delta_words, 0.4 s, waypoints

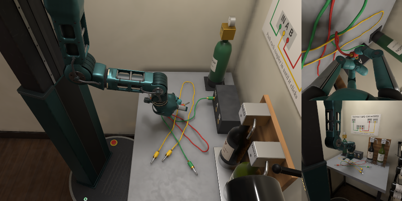R 102 803 639, 59 71 39, 59 -71 39, 23, tips 0 30 106, 15 9 150, -12 7 147. Base. Camera 1636, -2 76 65, 100 3 0

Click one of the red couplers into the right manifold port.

R right 29 down 4 near 39 cw 18 close 15t500500499i485492491m512493493 B500500500
